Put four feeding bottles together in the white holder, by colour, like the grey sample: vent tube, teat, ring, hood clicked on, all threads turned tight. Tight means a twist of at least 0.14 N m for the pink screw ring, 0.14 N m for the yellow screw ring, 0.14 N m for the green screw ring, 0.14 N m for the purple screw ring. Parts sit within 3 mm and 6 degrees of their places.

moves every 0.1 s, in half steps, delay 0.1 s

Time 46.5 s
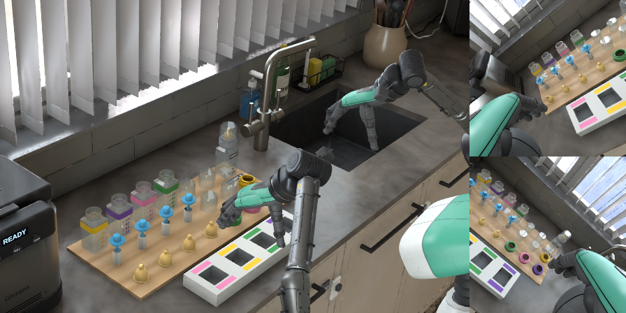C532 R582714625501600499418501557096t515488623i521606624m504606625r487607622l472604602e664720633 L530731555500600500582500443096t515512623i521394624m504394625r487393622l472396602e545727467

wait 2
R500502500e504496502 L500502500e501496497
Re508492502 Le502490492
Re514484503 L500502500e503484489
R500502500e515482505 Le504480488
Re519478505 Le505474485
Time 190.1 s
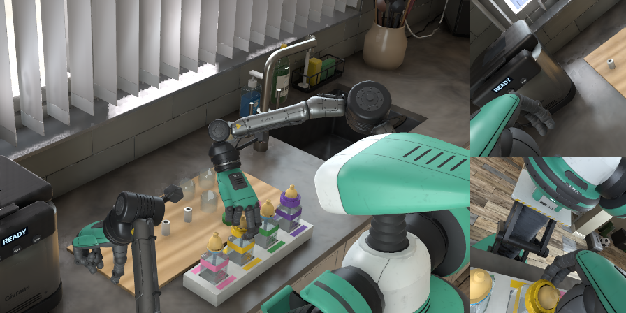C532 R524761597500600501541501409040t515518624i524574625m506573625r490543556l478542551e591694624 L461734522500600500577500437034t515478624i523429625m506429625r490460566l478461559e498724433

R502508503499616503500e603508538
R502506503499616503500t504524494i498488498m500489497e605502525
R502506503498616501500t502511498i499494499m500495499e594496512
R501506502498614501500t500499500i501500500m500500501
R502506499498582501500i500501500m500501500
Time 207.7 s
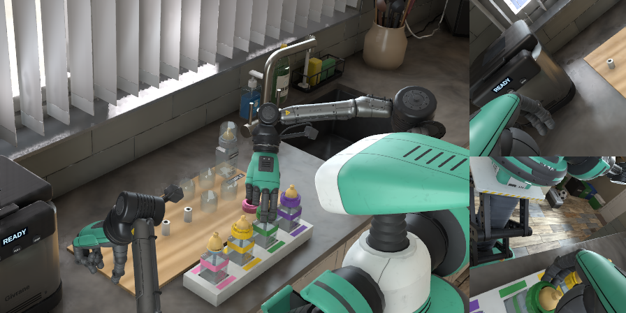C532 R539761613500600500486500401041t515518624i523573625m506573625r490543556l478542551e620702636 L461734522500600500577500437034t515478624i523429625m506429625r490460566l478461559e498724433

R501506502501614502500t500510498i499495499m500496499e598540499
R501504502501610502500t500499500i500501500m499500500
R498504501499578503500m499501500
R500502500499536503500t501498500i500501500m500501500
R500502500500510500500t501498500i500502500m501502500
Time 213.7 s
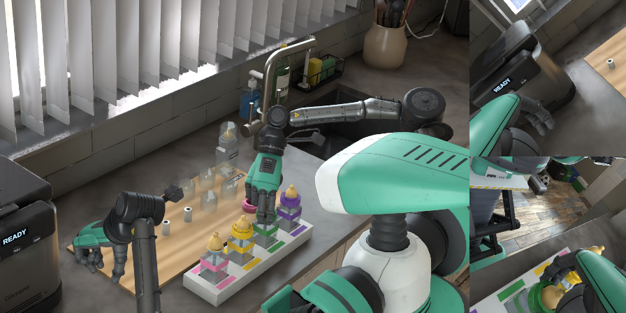C532 R539762614500600500478500403040t513519624i525573625m507575625r490543556l478542551e623702636 L461734523500600500577500437034t515478624i523429625m506429625r490460566l478461559e498724433

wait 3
R500500500500500500500
Rt508527493
hold
hold
R499500498500508500500t504517497i498493499m499492498
R497502499500514500500t500503500i500499500m500499500e509510504
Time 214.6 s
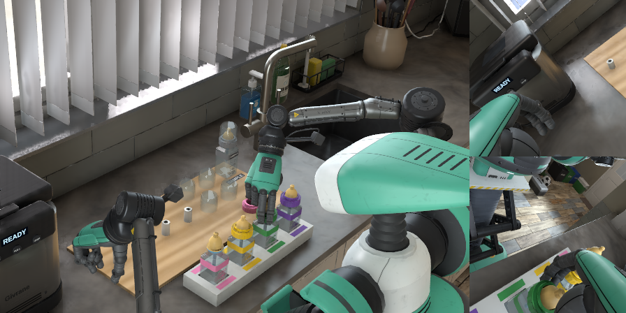C532 R539762614500600500479500402040t515518624i525573625m507575625r490543556l478542551e623702636 L461734523500600500577500437034t515478624i523429625m506429625r490460566l478461559e498724433

R500502500500514500500t499499500i500501500m500501500
R500500500500506500500e506516506
R498488501500486500500t501500500i500501500m500501500e490508504
R498472501500466500500t501499500i500502500m500501500e468494498
R499448498500438500500t501494500i500507500m500507500r500499502l500499501e445480491
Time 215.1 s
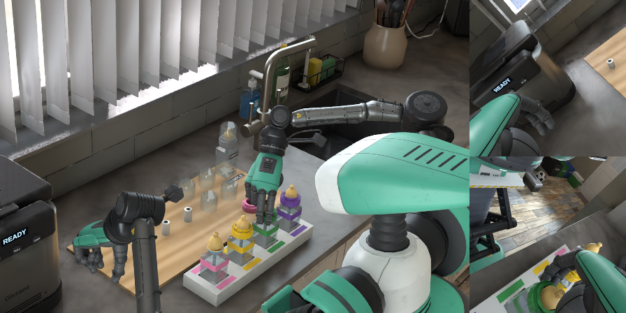C532 R539761614500600500475500403045t514516625i525575625m507576625r490543556l478542551e624705637 L461734523500600500577500437034t515478624i523429625m506429625r490460566l478461559e498724433

R500434500500416500500t501490499i499511500m500510500r500498503l500498504e426478487
R499432506500402500500t500492500i499508500m499508500r500498506l501497504e415476480
R497444514501400497500t500497500m499503500r500499504l501499505
R495470526501406497500
R495492538501416497500r500500502l500500503e438488475
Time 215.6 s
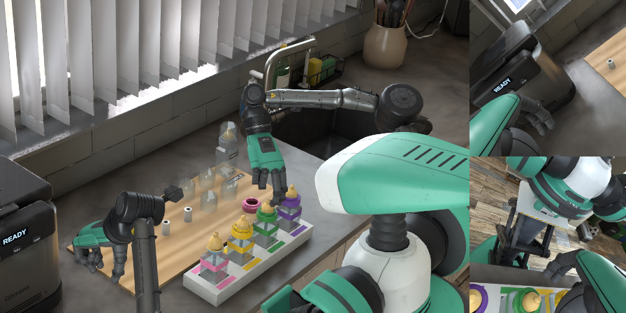C532 R539747615499600500545500411063t515507624i524585625m506586625r490541561l478539555e606700633 L461734522500600500577500437034t515478624i523429625m506429625r490460566l478461559e498724433

R494510548502418499500r500500502e443450453
R492520564502412499500l500500502e446432435
R491528574502404499500r500500502e453454447
R490534579502400499500r500500502l501500501e471488476
R490536583502396499500e491502496
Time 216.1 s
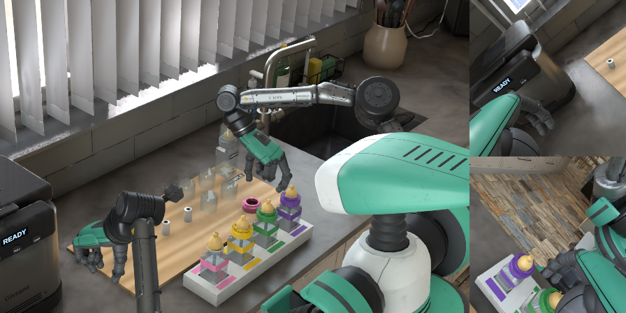C532 R537750631500600499597500478062t515508624i524585625m506585625r490541564l478540559e591690621 L461734522500600500577500437034t515478624i523429625m506429625r490460566l478461559e498724433

R491538585502396499500r500499501e507504507
R492538582503396501500r500499501l500500501e526502515
R491540574503396501500e538500519
R494550562504406500500e543512528
R494568544503442501500e528534534
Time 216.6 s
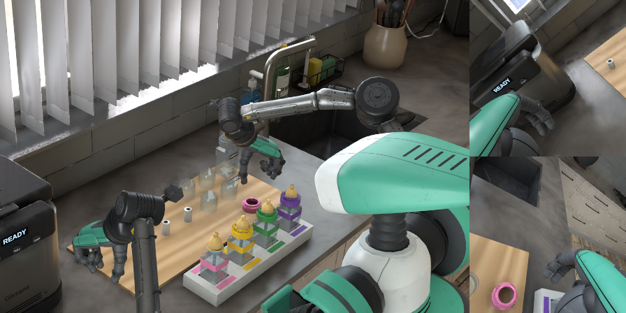C532 R534760649500600499583501556062t515508624i524585625m506585625r490540566l479539560e594691624 L461734523500600500577500437034t515478624i523429625m506429625r490460566l478461559e498724433

R496580528501476502500e507546531
R498570515e496546524
R499548506503498501500e499536517
R500522500e502522511
hold
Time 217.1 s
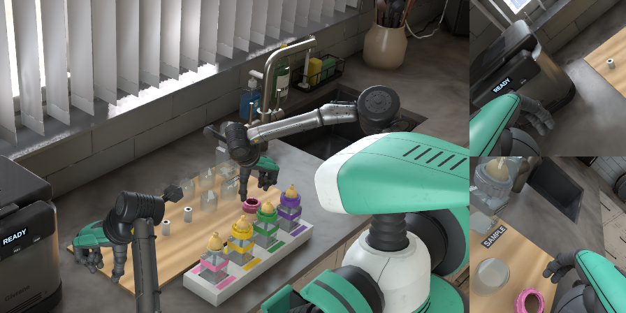C532 R533776656501600500565500576062t515508624i524585625m506585625r490540566l478539560e597701631 L460734523500600500577500437034t515478624i523429625m506429625r490460566l478461559e498724433

R502500499
hold
R500504500
R500518500
R499530498t500504500i500496500m500496500
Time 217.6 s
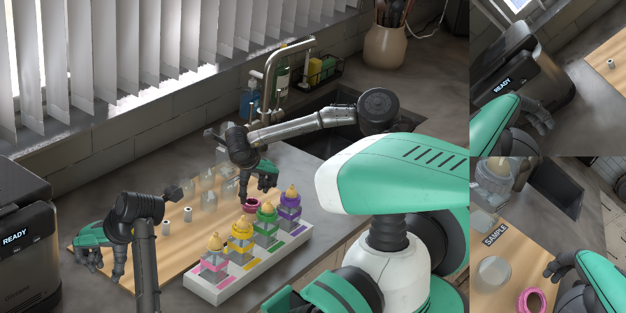C532 R533777656500600500565500576062t515508624i524585625m506585625r490540566l478539560e597703631 L461734523500600500577500437034t515478624i523429625m506429625r490460566l478461559e498724433

R499536498t500505500i500495500m500495500
R500530500i500495500m500495500
R500520500t500504500i500495500m500495500
R500508500t500504500i500495500m500495500
Rt500504500i500495500m500495500
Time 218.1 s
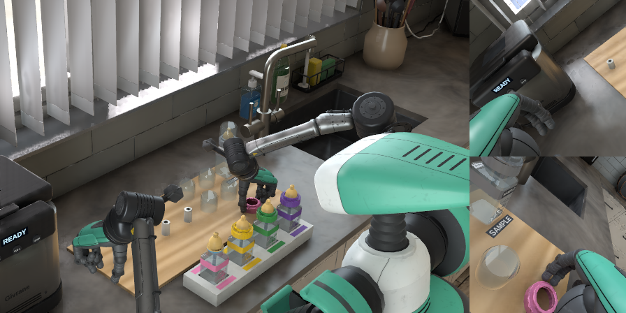C532 R533785656500600500565500576050t515513625i524578625m506579625r490540566l478539560e596705632 L461734523500600500577500437034t515478624i523429625m506429625r490460566l478461559e498724433

R502500499t500504500i500495500m500495500
Rt500504500i500495500m500495500
Rt500501500i499500500m500499500
Rt501511498i499496499m500496498r500500499l501500498
Rt502522495i499492498m500492497r500500497
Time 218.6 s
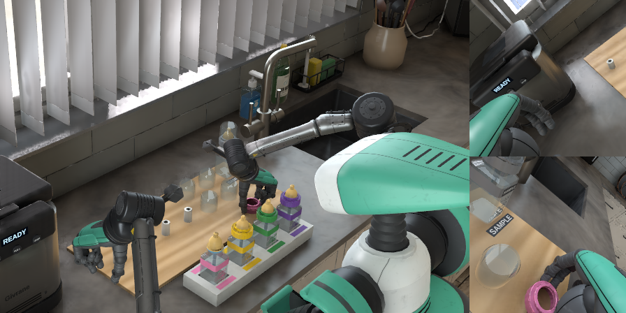C532 R533785655500600500565500576044t515515625i524574625m506574626r490540566l478539560e596705632 L461734523500600500577500437034t515478624i523429625m506429625r490460566l478461559e498724433

Rt502527494i499488498m500488497l501500497
Ri499487498m500488497r500500497
R500494500t501525494i499485497m500487496r500500497l501500497
R500478500r500500497
R500454500i498486497r500500497l500500498
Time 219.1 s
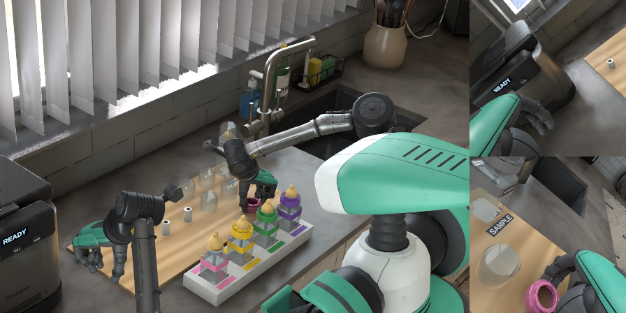C532 R533784655500600500565500576041t515518624i524574625m506574625r490540562l479539556e596705632 L461734523500600500577500437034t515478624i523429625m506429625r490460566l478461559e498724433

R501426497r500500497l500500498
R497410488500492500500i498487497l500500498
R490412464500468500500t501518497i499490499m499491498r500501497l500501498
R483426438499442498500l500501498e534454486
R475444417499422498500t501519496i499490498e538458489
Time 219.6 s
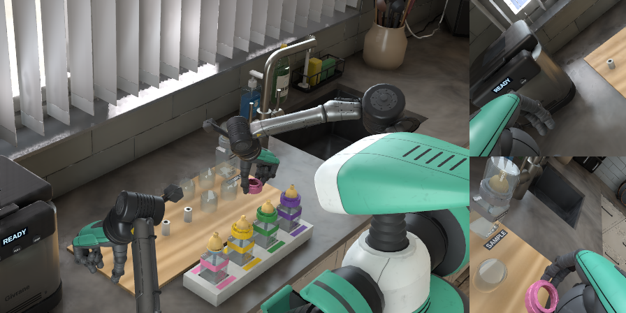C532 R532767652500600500557500582041t515518624i524574625m506574625r491540558l479540553e600698630 L461734523500600500577500437034t515478624i523429625m506429625r490460566l478461559e498724433

R472458405500414500500t502522495i499489497m500489497r499501499l500501499e537468491
R470462401500410500500t502525494i499487497m500488496r499502499l500501499
R471464403500410500500t502522495i499489498m500490497
R471464403500410500500t502525495i498488498m500489497
R470466401500410500500t502526494i498487497m500488496r500501500
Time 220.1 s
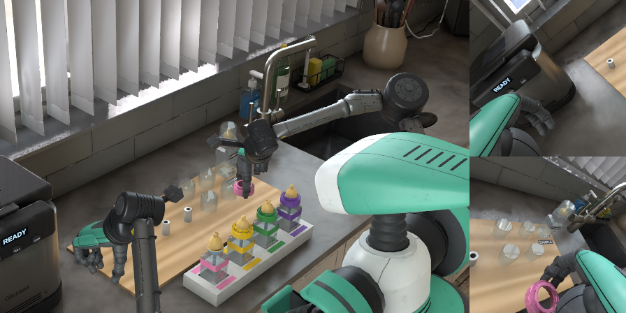C532 R525755629500600500486500599041t515517624i524574625m506573625r490542556l478541551e609690628 L461734522500600500577500437034t515478624i523429625m506429625r490460566l478461559e498724433

R470464401500408500500e523498502
R470464401497408499500e515500502
R471464403497410499500
R471464403497410499500
R468464402498410501500
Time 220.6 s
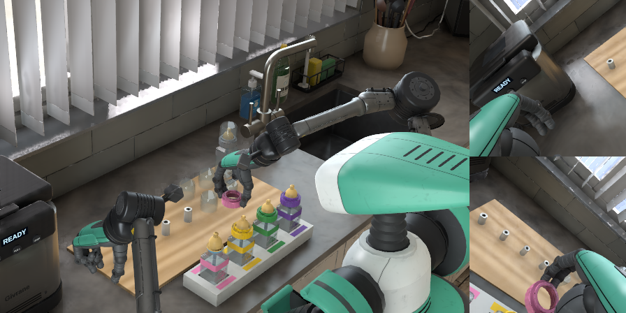C532 R518746603501600501418500557041t515518624i524574625m506573625r490543556l478541551e614690629 L461734522500600500577500437034t515478624i523429625m506429625r490460566l478461559e498724433

R468472407498412501500
R473496418497422499500e465520505
R479520435497440499500
R487534463497466499500
R494534487
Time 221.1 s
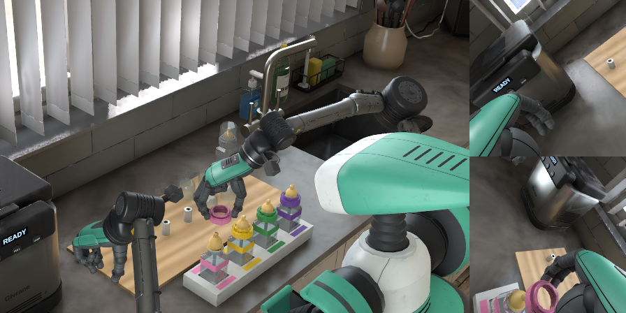C532 R511742581500600501401500489041t515518624i524574625m506573625r490543556l478541551e606694630 L461734522500600500577500437034t515478624i523429625m506429625r490460566l478461559e498724433

R499522498t501525494
R501508502498502501500t501518496i499491498m500492498
hold
R500500500
R500504500t501519496i499490498
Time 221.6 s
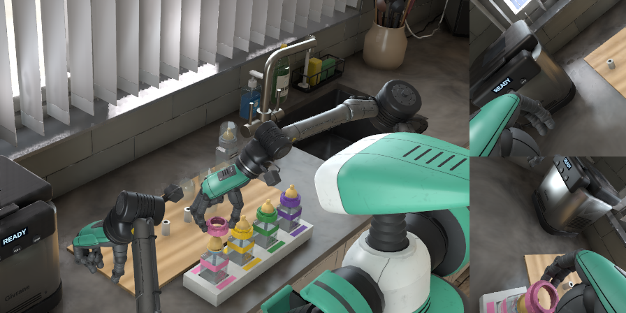C532 R510747579500600500401500484041t515517624i524574625m506573625r490543556l478541551e605697631 L461734523500600500577500437034t515478624i523429625m506429625r490460566l478461559e498724433

R498516501500500496500t501522496i499489498m500490497
R497530502501500490500t501525495i499487498m500489497
R494540501502500487500t502526494i499487497m500488496
R493542500502500485500t502525494
R493538497502500485500t501518497i499491498m500491498
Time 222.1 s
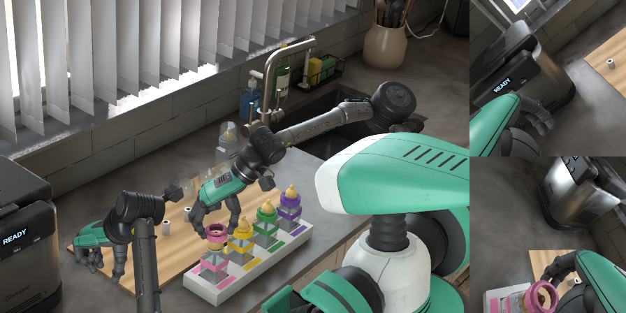C532 R510752580506600500401506485041t515518624i524574625m506573625r490543556l478541551e602698631 L461734523500600500577500437034t515478624i523429625m506429625r490460566l478461559e498724433

R494528499502500487500
R497516499
R501508502
R507502500
R511502503500500504500e517494504
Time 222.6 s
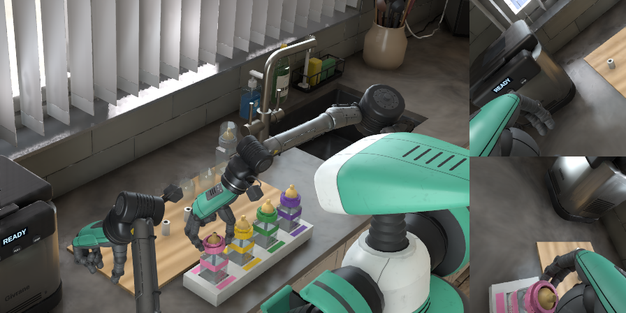C532 R509759580514599501402514485041t515517624i524574625m507573625r490543556l478541551e597699630 L461734523500600500577500437034t515478624i523429625m506429625r490460566l478461559e498724433

R511506503498500520500
R508508502496506528500
R504506500498518520500t502520496
R500504500500540507500t503523495i498490498m499490497
R499504498500570500500t503525494i498488498m499489496
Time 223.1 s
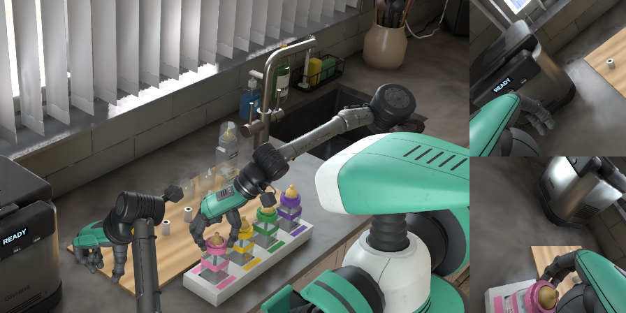C532 R510760580500600500401500490041t514517624i525573625m507573625r490543556l478541551e603699632 L461734523500600500577500437034t515478624i523429625m506429625r490460566l478461559e498724433

R499504498499596498500t503527493m499488496e451448450
R499504498500610500500i498487497
R499504498500614500500t503526494
R497504499500616500500e417468422
R497504499500616500500
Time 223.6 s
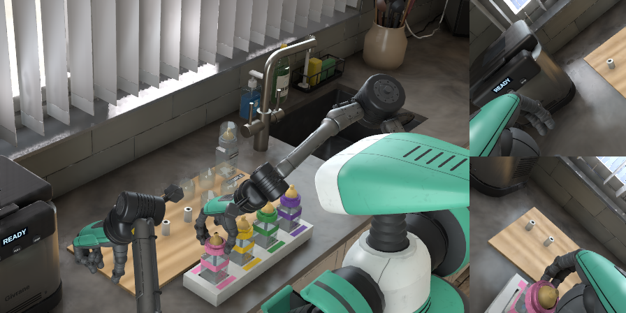C532 R510760580500600499424500565041t515517624i523573625m506573625r490543556l478541551e591688620 L461734522500600500577500437034t515478624i523429625m506429625r490460566l478461559e498724433

R499506498501616497500
R502506499499616498500e428508429
R500506500499616498500
R499504498500614500500e435550467
R499504498499614498500e438584498
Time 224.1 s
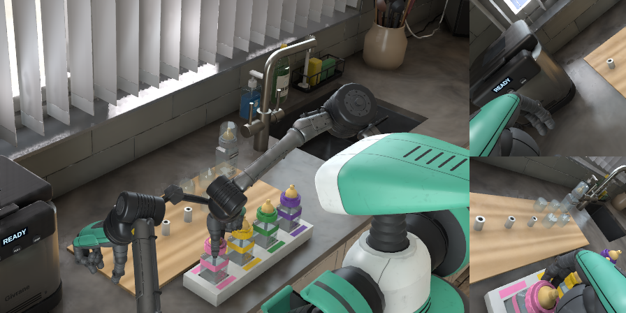C532 R510760580499600499516501599041t515517624i523573625m505573625r490543556l478541551e573687602 L461734522500600500577500437034t515478624i523429625m506429625r490460566l478461559e498725433

R500506500499616498500e451568493
R500506500499616498500e470532478
R499506498499614498500e480516479
R499506498498614501500
R500506500498616501500e498548539
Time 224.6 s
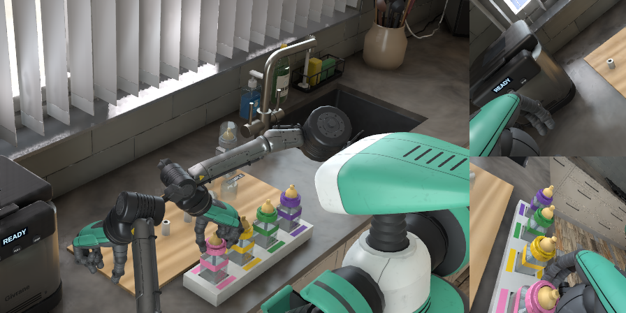C532 R510760580500600500592500539041t515517624i523573625m505573625r490543556l478541551e562699598 L461734522500600500577500437034t515478624i523429625m506429625r490460566l478461559e498724433

R499506503498616501500e511554559
R499506503497616499500
R499506503498616501500
R499506503498616501500
R499506503498616501500
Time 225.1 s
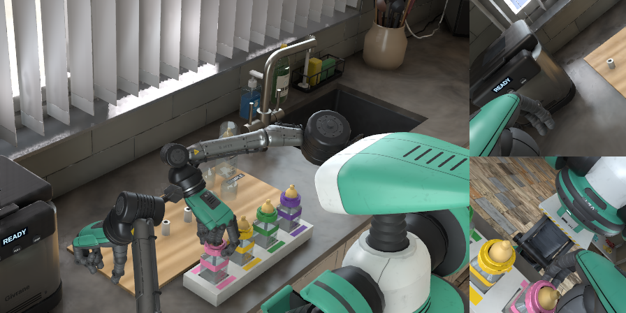C532 R510761579500600501582500442041t515517624i523573625m505573625r490543556l478541551e567707611 L461734522500600500577500437034t515478624i523429625m506429625r490460566l478461559e498724433

R499506503498616501500
R499506503498614501500
R499506503498614501500
R501506502499616503500
R502506503499616503500t501519496i499491498m500492498
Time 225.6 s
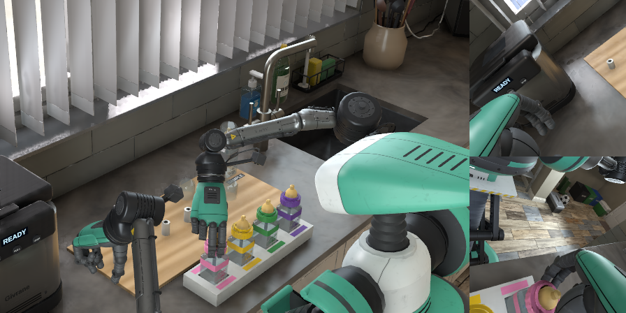C532 R510761579501600500494501400041t515517624i523573625m505573625r490543556l478541551e586702626 L461734522500600500577500437034t515478624i523429625m506429625r490460566l478461559e498724433

R501506502498614501500t500506500i500497500m500498500
R503506501498604501500t500499500i500501500m500501500
R503504501498566501500t500498500i500501500m500501500
Rt501498500i500502500m500502500
Rt501498500i500502500m500502500
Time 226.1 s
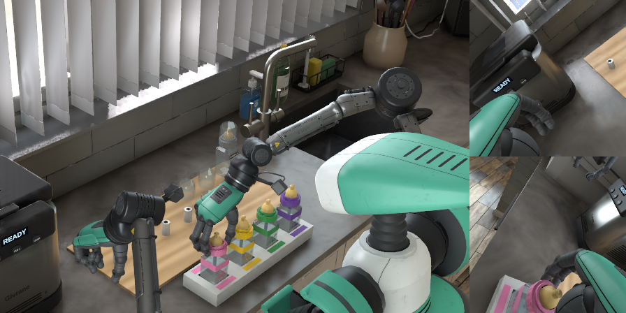C532 R510761580500600499419500441045t514515624i524575625m505575625r490543556l478541551e603683621 L461734522500600500577500437034t515478624i523429625m506429625r490460566l478461559e498724433

R499502503t501496500i500505500m500505500r500499502l500499501
Rt500498500r500497503l500499503
Rt500499500m501503500r500498506
R499498498502472499500t500501500r500499504l501499505
R499500498502430499500r500500503
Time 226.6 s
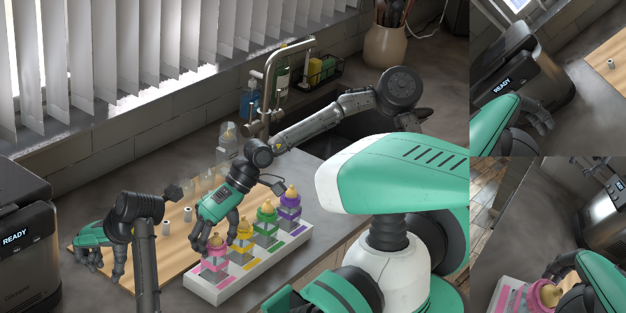C532 R510762580500600499418500443053t515512624i524580625m506580625r490540559l478540553e603683621 L461734523500600500577500437034t515478624i523429625m506429625r490460566l478461559e498724433

R499500503500400500500r500500502l500500503
R500500504498390501500r500500502l500500502e430584520
R500500500499388498500r500500502l500500502
R500500496499386498500r500500502
R500500496500386500500r500500502
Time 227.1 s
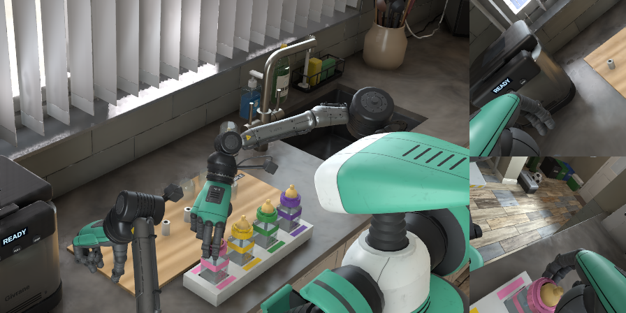C532 R510762580500600500485500401052t515513624i524580625m506580625r490540564l478540558e589702628 L461734523500600500577500437034t515478624i523429625m506429625r490460566l478461559e498724433

R499500498500388500500r500500502l501500501
R500500500502388499500
R501498497502388499500l500499501e427506427
R501498497503386498500
R501498497504386500500e455484431
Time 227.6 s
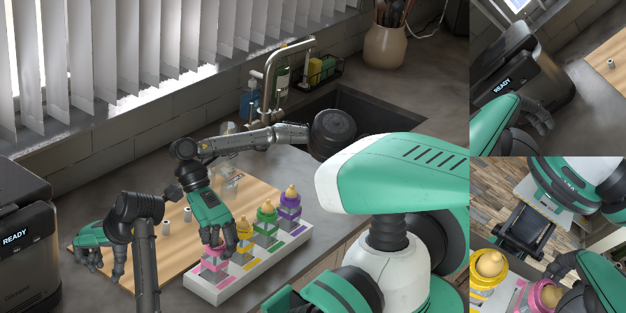C532 R510762580500600498576499435052t515513624i524580625m506580625r490540566l479539559e568709614 L461734523500600500577500437034t515478624i523429625m506429625r490460566l478461559e498724433

R499498498503388501500e470460432
R500498500503388501500e486440436
R502498499503388501500
R502500499503388501500e507478493
R500498500502388499500e512494516
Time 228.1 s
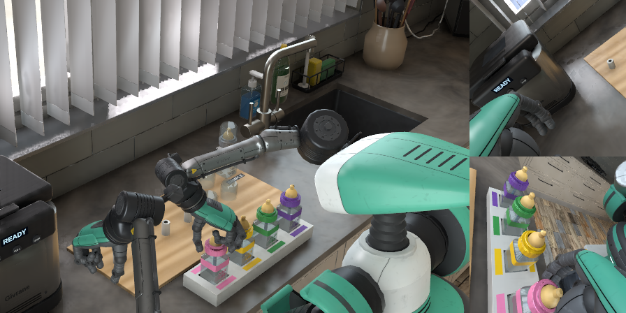C532 R510762580500600499596500529052t515513624i524580625m506580625r490540566l478539560e562701599 L461734522500600500577500437034t515478624i523429625m506429625r490460566l478461559e498724433

R498498501502388499500
R500498500501388502500e537448510
R502500499501388502500e553430510
R502498499502388499500
R500498500502388499500t500501500i500499500
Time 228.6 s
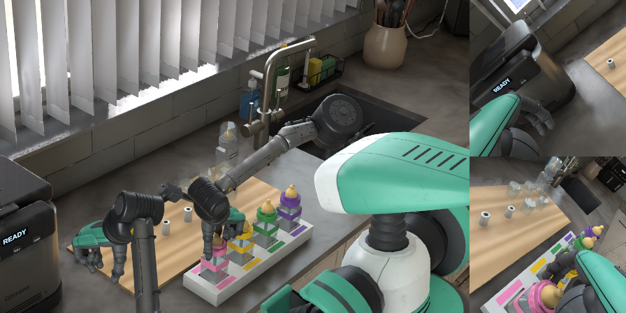C532 R510762580500600499527501596052t515513624i524580625m506580625r490540566l478539560e570692603 L460734523501600500577500437034t515478624i523429625m506429625r490460566l478461559e498724433

R501498502500388500500t500505500i500495500m500495500
R501500502500388500500
R502498499500416500500t500505500
R502498499500460500500t500499500i500496500m500495500
R500500500500500500500i500496500m500501500
